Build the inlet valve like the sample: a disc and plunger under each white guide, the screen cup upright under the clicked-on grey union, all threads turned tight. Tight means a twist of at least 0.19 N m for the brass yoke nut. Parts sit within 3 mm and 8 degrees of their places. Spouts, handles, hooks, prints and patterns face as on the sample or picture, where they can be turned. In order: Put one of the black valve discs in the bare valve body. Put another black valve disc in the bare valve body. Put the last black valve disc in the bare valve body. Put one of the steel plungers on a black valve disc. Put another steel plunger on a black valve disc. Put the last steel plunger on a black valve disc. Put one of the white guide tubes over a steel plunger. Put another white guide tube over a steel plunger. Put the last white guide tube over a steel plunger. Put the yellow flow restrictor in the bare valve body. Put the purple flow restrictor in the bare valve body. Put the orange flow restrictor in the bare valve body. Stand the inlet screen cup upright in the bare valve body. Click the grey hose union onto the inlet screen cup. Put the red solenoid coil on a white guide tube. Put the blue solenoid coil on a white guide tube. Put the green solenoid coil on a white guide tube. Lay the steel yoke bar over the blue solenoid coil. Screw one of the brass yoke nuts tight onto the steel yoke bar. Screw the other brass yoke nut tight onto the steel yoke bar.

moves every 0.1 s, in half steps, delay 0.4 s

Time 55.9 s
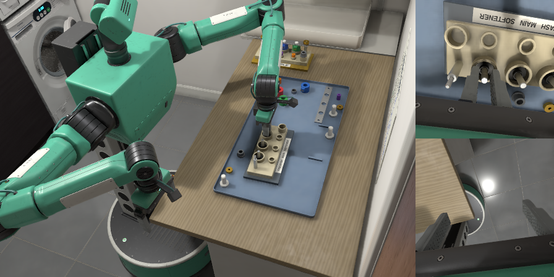C546 R439731405499600500450500413110e350690385 L522774514500600501462501407017e535702604

L526460502
L552482503498500500514
L578500503e500506506
L596512505e502510498
L602516505e504514492
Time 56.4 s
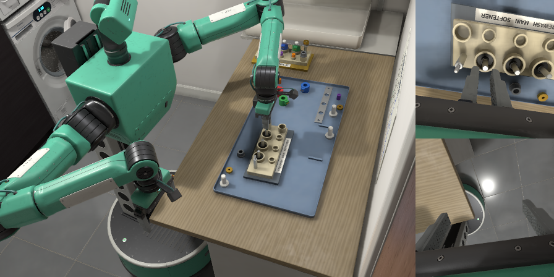C546 R439731405499600500450500413110e350690385 L522764514500600501462501407017e534698606

L602520505e504514490
L602520505
L602518505
L602516503
L594516503
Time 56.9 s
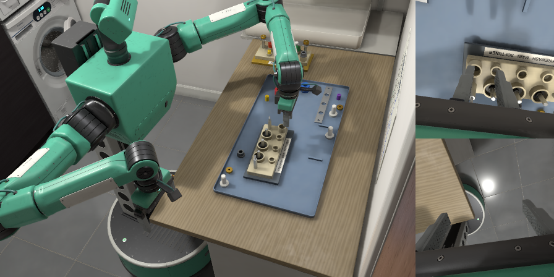C546 R439731405499600500450500413110e350690385 L543764514500600501462500407031e534700607

L580516503
L558514503
L536512502
L518508502
L508506502
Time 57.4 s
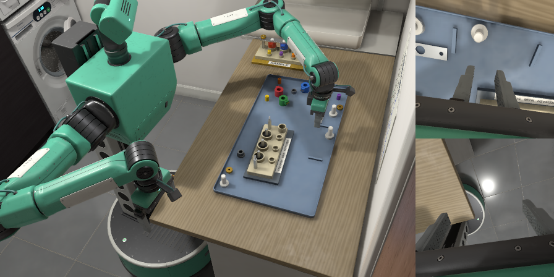C546 R439731405499600500450500413110e350690385 L570769515499600501462500407031e535704601

hold
hold
hold
L498506500
L498516500
